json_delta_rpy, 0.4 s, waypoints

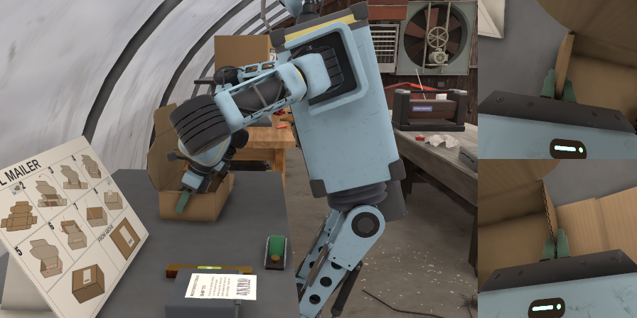R 403 -49 29, 55 2 -83, 3 -100 0, 2. L 399 194 39, 44 1 -90, 4 -100 1, 11. Base. Camera 46 1244 446, 17 -96 -24, -98 -17 0

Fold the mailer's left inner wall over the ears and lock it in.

{"right": {"position": {"x": -0.7, "y": -0.3, "z": -9.9}, "rotation": {"roll": 0.2, "pitch": -0.7, "yaw": 0.3}, "grip": 0.01}, "left": {"position": {"x": 0.7, "y": 0.5, "z": -23.6}, "rotation": {"roll": 0.1, "pitch": 0.8, "yaw": 0.0}, "grip": 0.07}, "base": {"forward": -0.6, "left": 0.1, "turn_left": 0.0}}
